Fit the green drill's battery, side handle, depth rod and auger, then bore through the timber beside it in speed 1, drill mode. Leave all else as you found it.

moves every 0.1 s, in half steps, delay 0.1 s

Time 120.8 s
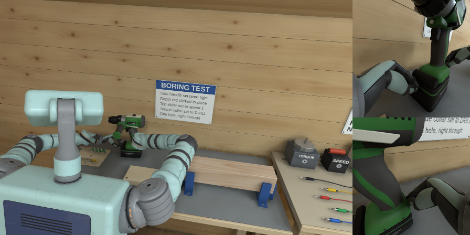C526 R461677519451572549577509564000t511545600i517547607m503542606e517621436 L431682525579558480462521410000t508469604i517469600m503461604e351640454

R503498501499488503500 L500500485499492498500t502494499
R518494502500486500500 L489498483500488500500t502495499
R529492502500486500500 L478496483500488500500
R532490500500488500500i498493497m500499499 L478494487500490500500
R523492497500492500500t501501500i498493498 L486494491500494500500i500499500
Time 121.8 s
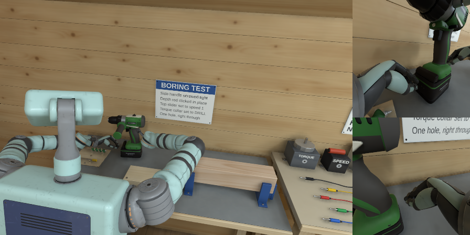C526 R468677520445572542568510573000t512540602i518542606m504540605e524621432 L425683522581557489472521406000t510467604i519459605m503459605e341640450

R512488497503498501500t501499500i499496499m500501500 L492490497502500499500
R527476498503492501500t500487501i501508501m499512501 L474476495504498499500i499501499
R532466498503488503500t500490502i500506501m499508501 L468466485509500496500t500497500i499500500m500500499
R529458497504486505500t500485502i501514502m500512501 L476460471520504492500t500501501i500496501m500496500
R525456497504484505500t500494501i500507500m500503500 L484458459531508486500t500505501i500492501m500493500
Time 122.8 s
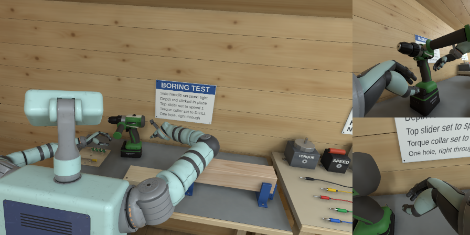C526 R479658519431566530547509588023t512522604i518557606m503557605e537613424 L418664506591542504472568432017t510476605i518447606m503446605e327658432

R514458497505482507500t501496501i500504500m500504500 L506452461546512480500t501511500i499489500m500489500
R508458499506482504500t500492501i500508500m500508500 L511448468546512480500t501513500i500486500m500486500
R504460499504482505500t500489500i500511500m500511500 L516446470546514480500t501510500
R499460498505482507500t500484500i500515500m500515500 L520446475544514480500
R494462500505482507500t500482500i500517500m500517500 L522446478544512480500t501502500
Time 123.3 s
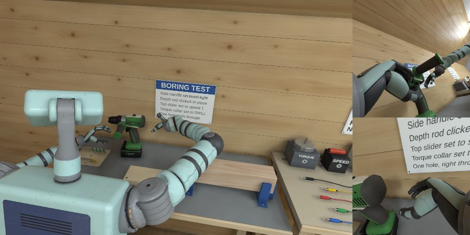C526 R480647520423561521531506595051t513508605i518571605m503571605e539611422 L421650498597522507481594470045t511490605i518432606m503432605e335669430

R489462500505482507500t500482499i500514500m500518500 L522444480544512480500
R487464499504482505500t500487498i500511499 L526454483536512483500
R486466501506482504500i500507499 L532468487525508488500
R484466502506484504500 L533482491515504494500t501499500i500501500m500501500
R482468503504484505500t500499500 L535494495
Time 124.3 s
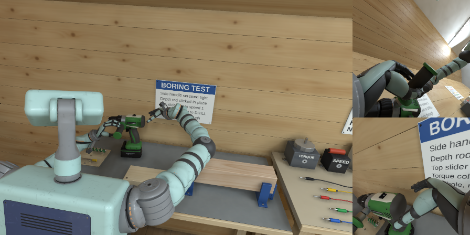C526 R472633522415553502502501600081t512489603i518588605m503589605e533618427 L436640495600508503492600501034t513483604i518437606m503434605e350672437

R480500497 L501496497
R477506496 Lt500501500
R475510497
R473514498t500503501i500497501m500499500
R471516497t500515504i499490503m500495501
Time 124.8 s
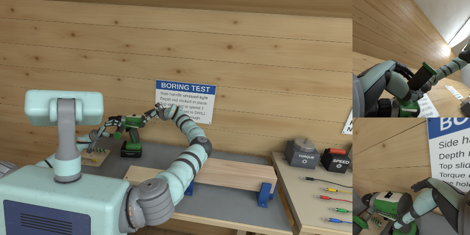C526 R465635522415553501501500600081t513490603i518587605m503589605e530619429 L437640495600508503492600501040t512487605i518434605m503434605e351672437

R466518496t500504501i500497500m500496500
R464520497t500509502i500494501m500496500
R469516497t501519502i500488501m500492500
R479508496t500501500i500501500m500499500
R490502497t500494498i500506498
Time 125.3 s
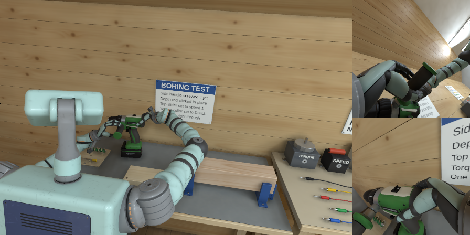C526 R458640522415553501501500600062t513504607i518576607m503581606e527621431 L437640495600508503492600501040t512487605i518434605m503434605e351672437

R495500498t500488497i500508498
hold
Rt500497500i500501500
hold
R500496496t500502500
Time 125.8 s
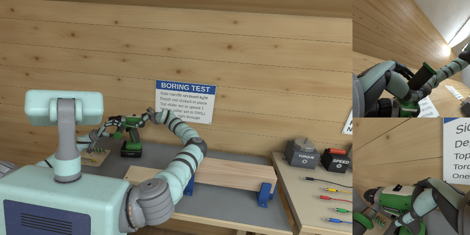C526 R457640522415553501501500600078t513493604i518584605m503583606e527621431 L437640495600508503492600501040t512487605i518434605m503434605e351672437

hold
R499498496
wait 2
R500496496
hold
Rt500504500i500498500m500498500
Rt500506500i500495500m500496500
Rt500506500m500496500
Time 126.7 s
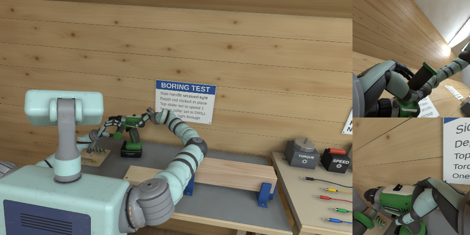C526 R457641522415553501501500600074t513496604i518583605m503583606e527621431 L437640495600508503492600501040t512487605i518434605m503434605e351672437

Rt500506500i500496500m500496500
Rt500506500i500496500m500495500
Rt500506500i500496500m500495500
Rt500506500i500496500m500495500
Rt500501500i500501500m500495500
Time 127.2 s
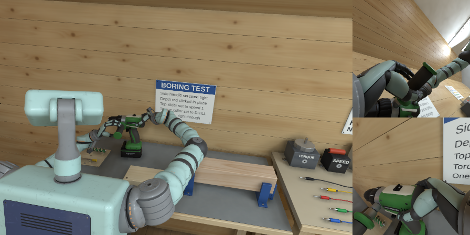C526 R457641522415553501501500600057t513506604i518576605m503575606e527621431 L437640495600508503492600501040t512487605i518434605m503434605e351672437

Rt500510500i500495500m500497499
Rt502530495i500481499m500491499
Rt504546485i499469495m501485497
Rt505549481i499466493m501482496
Rt505550480i499465492m501480496
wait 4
Rt505546482i499467493m501482496 Lt500495500i500505500m500505500
R499498498501500497500t504543485i499470494m501483497 L499498498499500503500
R499498498500500496500t504541487i500471495m501484497 L499498498498500505500t500495500i500505500m500505500
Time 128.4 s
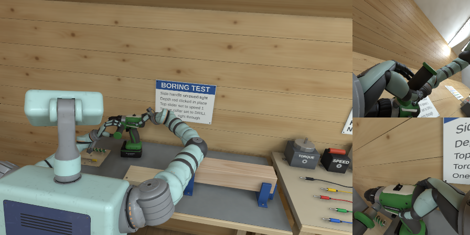C526 R456641521415553501501500600053t513509605i517574605m503574605e526621431 L437640495600509503491600501036t513485605i517437606m503436605e350671437

Rt503540488i500473496 L499496498500500504500t500495500i500506500m500505500
R499500498499500498500t503539489i499474496m500485498 L501496497500500504500t500496500i500506500m500505500
Rt503538489m500486498 L501496497499500509500t500498500i500500499m501500500
R499500496501500497500t503537490 L504492499501500534500t501488497i500508498m500504499
Ri499475497 L507488497503502566500t503476492i500516495m500508497
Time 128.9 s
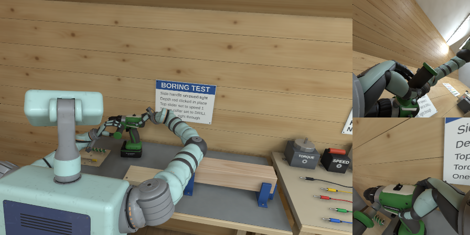C526 R456641521416555501500500600053t513508605i518574605m503574605e526620431 L437640495598517503483598499029t512481605i518440605m504439606e345665440

Rt502536490 L509486496501502590500t504468486i499523492m500512495
L511486496502500603500t504469487e469296551
R501500497 L512486497502500607500t504469487i499523492m501512496e514294542
L513490499501500610500e561312534
L515492500501498611500
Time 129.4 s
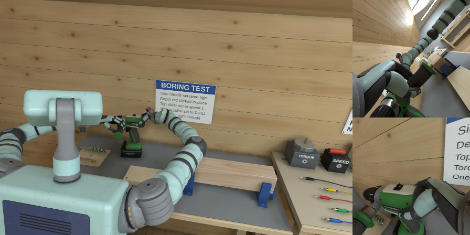C526 R456641521417555500500499600053t513509604i518574605m503574606e526620431 L438640494548588502412548502025t513478604i516441605m503441605e342614452

L515496500501498611500
L515502500503500611500
L515504500502500607500
L513506499502500596500
L511506500503500578500t502477492i501518495m500510497
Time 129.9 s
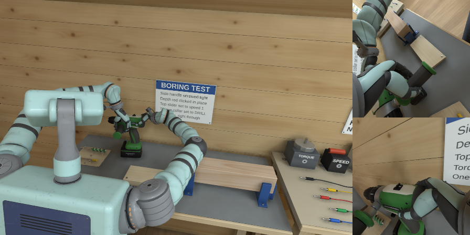C526 R456641521417555501500499600053t514508604i518574605m503574606e526621432 L438639495450586503414450501025t513478604i516441605m504440605e386588452

L507504497501500547500t501492498i501506499m500503499
L505502496501502519500t500501500i499499500m500499500
L502500495500502506500i499499500m500499500
L500500496500500504500t500501500i499498500m500498500
L503502497500500504500t500501500i499498500m500498500
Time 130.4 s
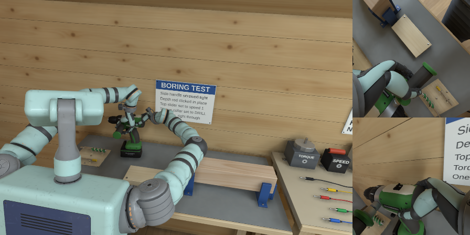C526 R456641521417555501501499600053t514508604i518574605m503574606e526620431 L438639495426567504433426500029t512480604i516439605m504438605e400589448

L501502497499502498500t500506500i500495500m500495500
L495498498498502468500t500506500i501496500m500497500
L490494497497500434500i502499500m500499500
L484492498498500408500t500501500
Rt500536491i499476497m501487498 L481494497498500391500
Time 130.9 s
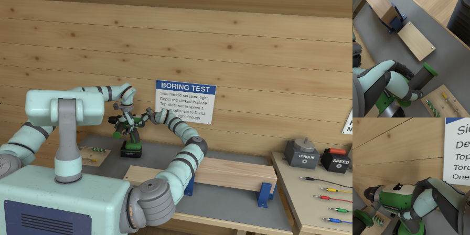C526 R456641521417555501501499600053t514508604i518574605m503574606e526620431 L439640495450587504413450501039t512487604i517435605m504435606e376590453

L483494496498500382500
L484496498498500382500
L484500498496500383500
L485504500496500383500
L487508501497498385500
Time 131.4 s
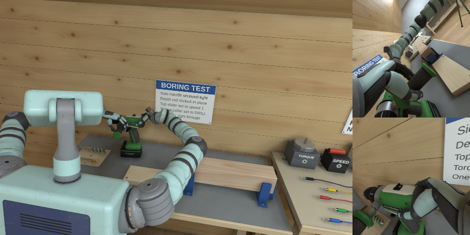C526 R456641521417555501501499600053t514508605i518574605m504574606e526620431 L438639494553585502415553502038t512486604i518436605m504435606e338628449

L488512503496498387500
L489514504497498396500
L493514503498496415500
L496508501497496449500
L499502498499498481500
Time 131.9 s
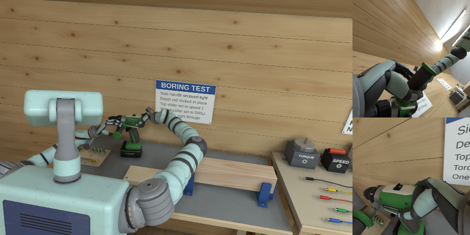C526 R456641521417555501501499600053t514508605i518574605m504573606e526620431 L437640495599512503488599500038t512486604i518436605m504435606e349671438

hold
L499498498499500498500
Lt500497500i500503500m500503500
L499498498501502502500t500495500i500505500m500505500
L497498499500504504500t500495500i500506500m500505500
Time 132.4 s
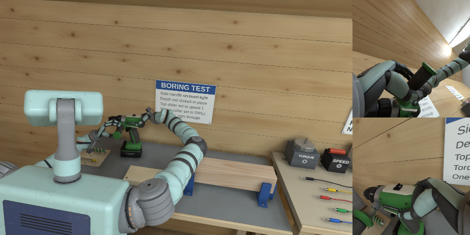C526 R456641521417555501501499600053t514508605i518574605m504573606e526620431 L436640495600508503492600500036t513485604i518437605m504437606e350671438

L497496499500502504500t500495500i500506500m500505500
L500496500501500504500t500496500i500501500m500501500
L500496500500500504500t500501500i500502499m500501499
L499496498500500511500t501489497i500510497m500505498
L503492497501500536500t502476493i499518495m500510497
